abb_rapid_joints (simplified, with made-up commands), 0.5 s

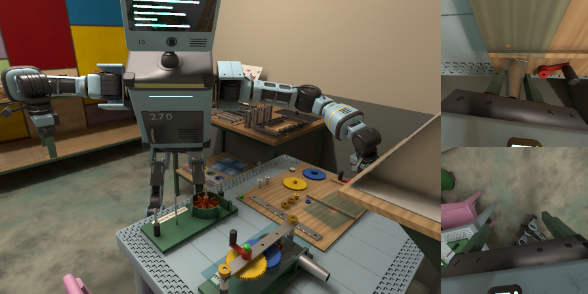R joints 143 81 -100 125 -81 97 -82, 393 -389 932, 1 0 -100, -81 -58 -1, 110. L joints 98 82 -82 64 72 -77 99, 393 767 766, -14 33 -93, -93 -38 0, 41. Torso joints 338. Base. Camera 1263 96 1308, -91 9 -40, 9 100 2
T_ROB_R: MoveAbsJ [143.4,81.3,-99.8,124.7,-81.2,97.3,-81.9], v10, fine, tool0;
T_ROB_R: g_MoveTo 110.0;
T_ROB_L: MoveAbsJ [97.9,81.6,-82.2,64.2,72.3,-76.8,99.4], v10, fine, tool0;
T_ROB_L: g_MoveTo 40.9;
Set_torso [337.7];
Set_base [0.0,0.0,0.0];

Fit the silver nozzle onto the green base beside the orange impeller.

T_ROB_R: MoveAbsJ [143.5,81.4,-99.7,124.7,-81.1,97.4,-81.9], v10, fine, tool0;
T_ROB_L: MoveAbsJ [98.1,76.2,-91.6,70.6,50.0,-82.7,118.6], v80, fine, tool0;
Set_torso [336.9];
Set_base [-0.1,0.1,0.0];
